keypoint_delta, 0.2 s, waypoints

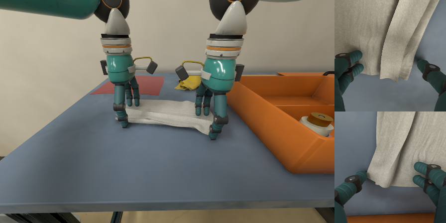R 100 182 249, 0 100 1, -2 -1 100, 73, tips 0 -46 146, 12 45 147, -12 44 146. L -106 182 296, 0 100 0, 2 0 -100, 86, tips 0 52 146, 12 -51 146, -12 -51 146. Base. Head 0 32. Camera 199, 0 53 85, 100 0 0

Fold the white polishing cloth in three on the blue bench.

R500489501500499523501502468t500516500i500485500m500484500 L500489502500498499500502490t500500500i500500500m500501500 B500500501 E501500
